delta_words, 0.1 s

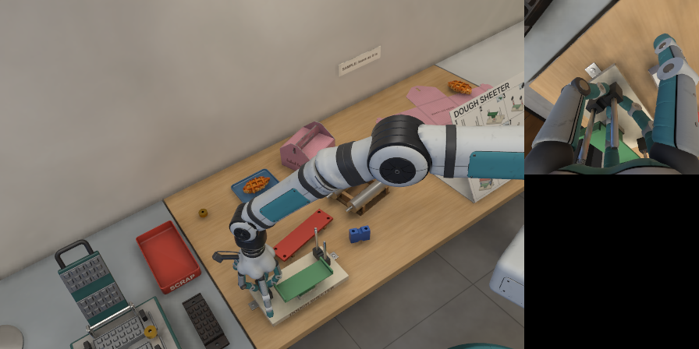R -139 1030 661, 0 100 -2, 85 1 53, 22, tips 0 -19 146, 89 -29 145, 11 16 146, -11 16 147, -88 -29 145. Base. Camera 1846, -9 69 72, 99 13 0

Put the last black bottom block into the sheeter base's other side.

R right 0 open 12t500494500i512496493m505505500r496505500l488496494
